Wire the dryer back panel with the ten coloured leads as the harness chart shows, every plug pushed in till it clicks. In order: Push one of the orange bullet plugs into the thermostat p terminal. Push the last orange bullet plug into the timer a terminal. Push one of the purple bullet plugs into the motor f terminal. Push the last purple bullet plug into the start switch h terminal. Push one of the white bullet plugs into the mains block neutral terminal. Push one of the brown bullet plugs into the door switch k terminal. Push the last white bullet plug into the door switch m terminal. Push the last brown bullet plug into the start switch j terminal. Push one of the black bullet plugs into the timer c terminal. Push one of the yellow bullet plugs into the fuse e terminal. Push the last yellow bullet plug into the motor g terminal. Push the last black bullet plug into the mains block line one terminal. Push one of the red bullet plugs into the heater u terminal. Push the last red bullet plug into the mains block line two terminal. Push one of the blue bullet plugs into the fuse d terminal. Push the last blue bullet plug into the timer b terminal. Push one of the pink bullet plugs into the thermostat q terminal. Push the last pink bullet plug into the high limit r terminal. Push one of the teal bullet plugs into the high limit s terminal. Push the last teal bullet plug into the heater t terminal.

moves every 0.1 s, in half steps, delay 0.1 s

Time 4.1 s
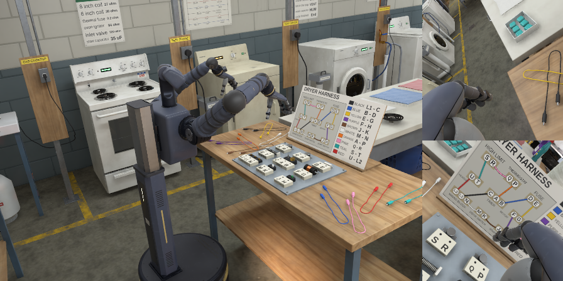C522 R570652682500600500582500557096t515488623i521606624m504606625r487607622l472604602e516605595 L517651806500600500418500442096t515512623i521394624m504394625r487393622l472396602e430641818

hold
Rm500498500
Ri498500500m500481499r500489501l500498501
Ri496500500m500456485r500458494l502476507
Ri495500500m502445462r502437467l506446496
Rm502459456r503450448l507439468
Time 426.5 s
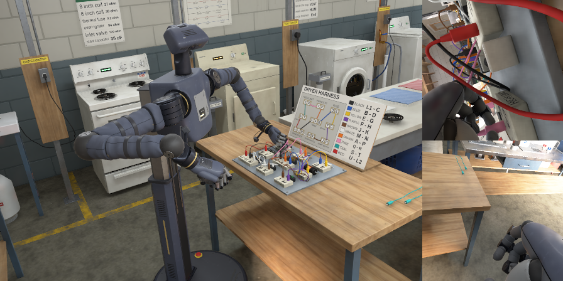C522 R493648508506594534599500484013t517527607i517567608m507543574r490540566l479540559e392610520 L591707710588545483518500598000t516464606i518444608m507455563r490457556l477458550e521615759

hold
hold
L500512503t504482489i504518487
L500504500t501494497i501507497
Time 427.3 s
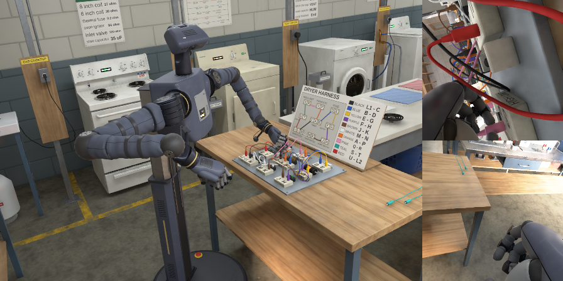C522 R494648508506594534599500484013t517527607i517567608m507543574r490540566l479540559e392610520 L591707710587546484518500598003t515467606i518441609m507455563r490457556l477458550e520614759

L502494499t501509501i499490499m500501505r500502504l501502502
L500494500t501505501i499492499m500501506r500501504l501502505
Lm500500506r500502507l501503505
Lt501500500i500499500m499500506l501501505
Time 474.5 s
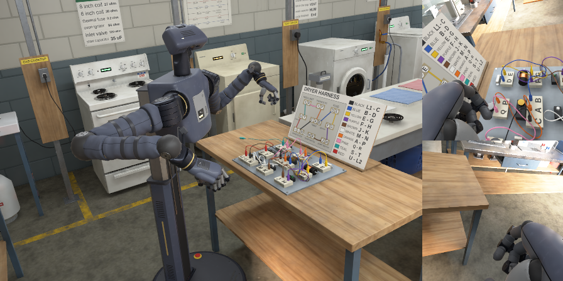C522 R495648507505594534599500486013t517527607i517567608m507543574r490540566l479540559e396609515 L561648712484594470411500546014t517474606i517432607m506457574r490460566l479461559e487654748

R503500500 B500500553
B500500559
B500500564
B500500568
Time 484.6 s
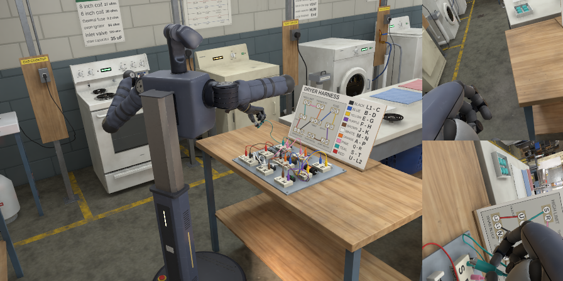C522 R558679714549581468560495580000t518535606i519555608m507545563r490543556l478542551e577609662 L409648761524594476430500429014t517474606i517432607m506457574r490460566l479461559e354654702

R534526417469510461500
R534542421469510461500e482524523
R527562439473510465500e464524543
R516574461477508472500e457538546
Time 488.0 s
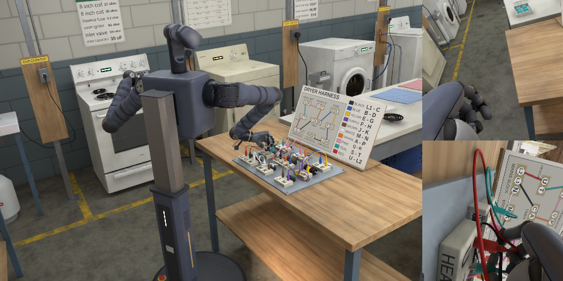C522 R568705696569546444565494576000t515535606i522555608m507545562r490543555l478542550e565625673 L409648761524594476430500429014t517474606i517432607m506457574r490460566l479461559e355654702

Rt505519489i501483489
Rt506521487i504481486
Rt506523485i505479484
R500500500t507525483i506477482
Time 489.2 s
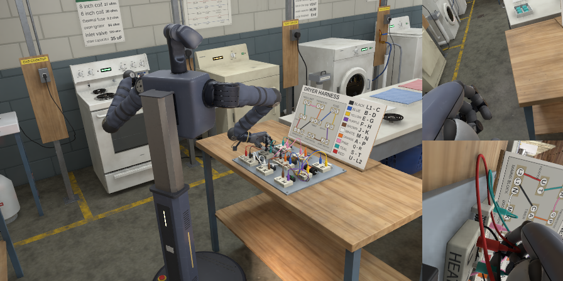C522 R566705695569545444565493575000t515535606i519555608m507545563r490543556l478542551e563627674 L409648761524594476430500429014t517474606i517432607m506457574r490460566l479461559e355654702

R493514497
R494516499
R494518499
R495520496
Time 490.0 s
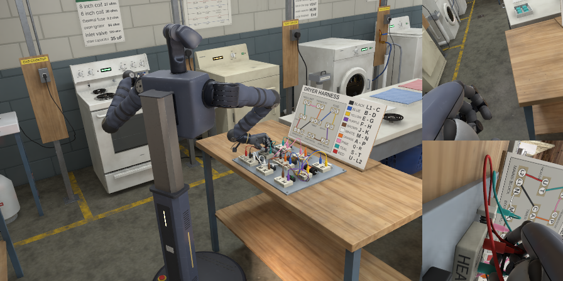C522 R565707695569545444565493575000t513536606i519555609m507546563r490543556l478542551e563629674 L409648760525594476430500429014t517474606i517432607m506457574r490460566l479461559e355654702

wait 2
R499510498t507523485i505479483
R500506500t506511494i503491492m500499504r500500503l501498502
R500504500t504498500i499506498m499498509r500496506l500499505
R498502501t503491500i498511499m499499508r500498505l500498505
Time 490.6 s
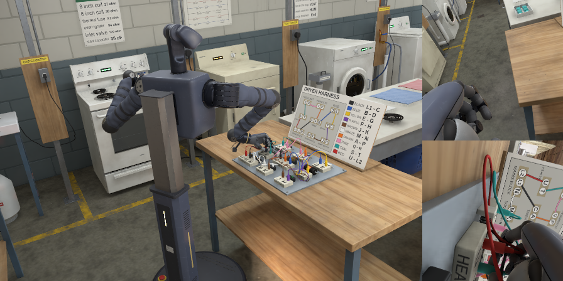C522 R566707695569546444565493575000t514536606i523557608m507544567r490542559l479540553e563628673 L409648761525594476430500429014t517474606i517432607m506457574r490460566l479461559e355655702

R498500501t503490501i494512499m499500508
R500496500t502491501i497508500m500500506r500500502l500500502e497490507
R500494497t501497500i499502500m500500503r500500502l501500502e499490506
R500494500t500501500r500500502
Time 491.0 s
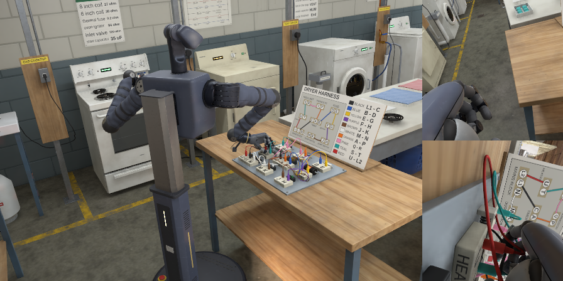C522 R565707696569546444565494576016t518525606i517568607m506544576r490541563l478540557e563627674 L409648761524594476430500429014t517474606i517432607m506457574r490460566l479461559e354655702

Rm500500499r500500502l500500502
Rr500500502l500500502
Rm500500499
R499500498
R499496498
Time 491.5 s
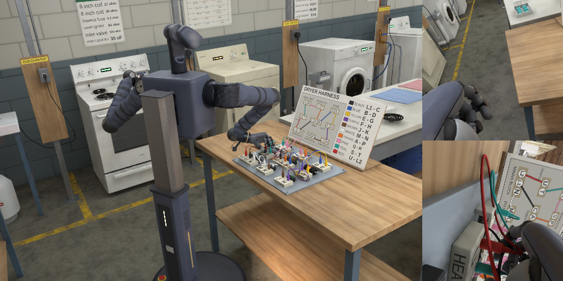C522 R566706696569546444565494576013t517527606i518568607m506544575r490541565l478539560e563627674 L409648761524594476430500429014t517474606i517432607m506457574r490460566l479461559e354655702

R494480505
R484458512t500499500
R470434519504500505500e495448521
R456418522507500510500e491420529
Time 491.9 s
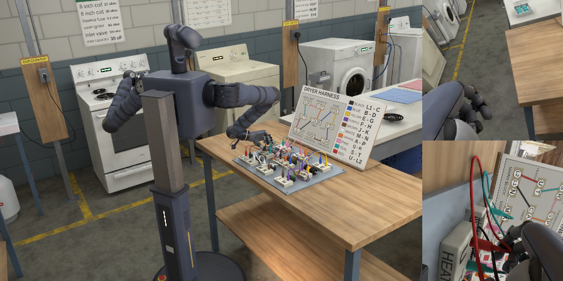C522 R563700697569546444565494576014t517527606i518568607m506544574r490541566l478539560e563621676 L409648761524594476430500429014t517474606i517432607m506457574r490460566l479461559e354655702

R444410518511500515500e495416521
R438412513512500521500e500428507
R437414508516500526500e508434497 Le502500499
R437418506517500527500e510434493
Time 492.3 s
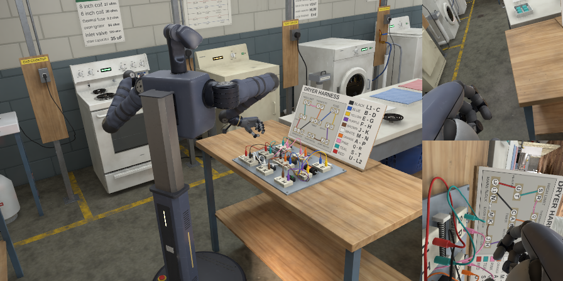C522 R550681701562560449565496576014t517527606i518568607m506544574r490541566l478539560e563604679 L409648761525594476430500429014t517474606i517432607m506457574r490460566l479461559e355654701

R442424505516500526500e498422497
R447430509514500522500e484406502
R455446506510500517500e480418500
R466458505508500514500e485440496
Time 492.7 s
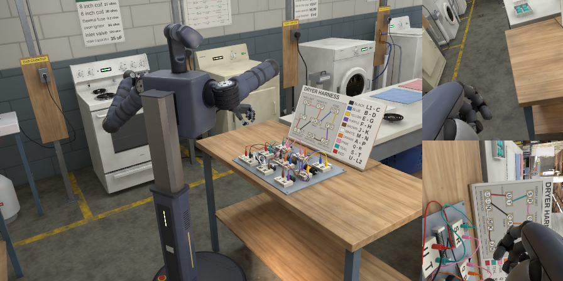C522 R537666703550576458565499576014t517526606i518568607m506544574r490541566l478539560e560586678 L409648761524594476430500429014t517474606i517432607m506457574r490460566l479461559e355655702

R484478502e492466496
hold
hold
hold
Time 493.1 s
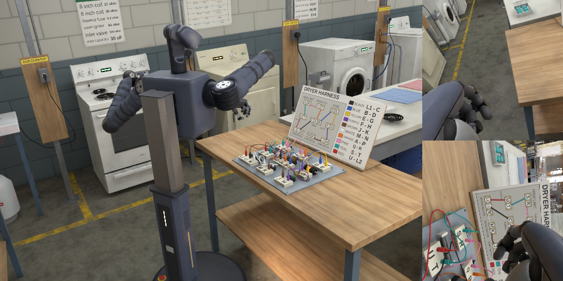C522 R534662703547579460565500576014t517526606i518568607m506544574r490541566l478539560e559582678 L409648761524594476430500429014t517474606i517432607m506457574r490460566l479461559e355655702

hold
hold
hold
hold
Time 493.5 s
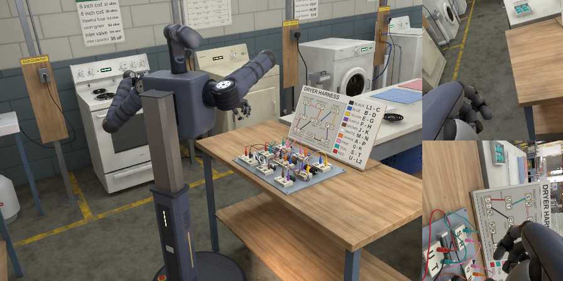C522 R534662703547579460565500576014t517526606i518568607m506544574r490541566l478539560e559582678 L409648761524594476430500429014t517474606i517432607m506457574r490460566l479461559e355655702

hold
hold
hold
hold
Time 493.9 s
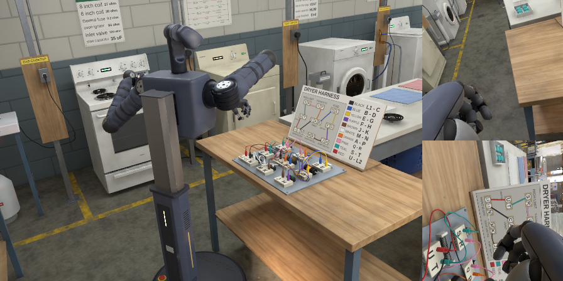C522 R534662703547579460565500576014t517526606i518568607m506544574r490541566l478539560e559582678 L409648761524594476430500429014t517474606i517432607m506457574r490460566l479461559e355655702

hold
hold
hold
hold
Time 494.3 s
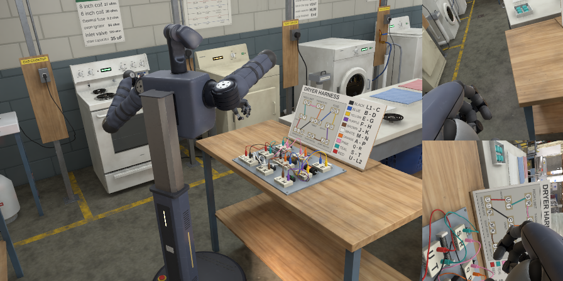C522 R534662703547579460565500576014t517526606i518568607m506544574r490541566l478539560e559582678 L409648761524594476430500429014t517474606i517432607m506457574r490460566l479461559e355655702

done
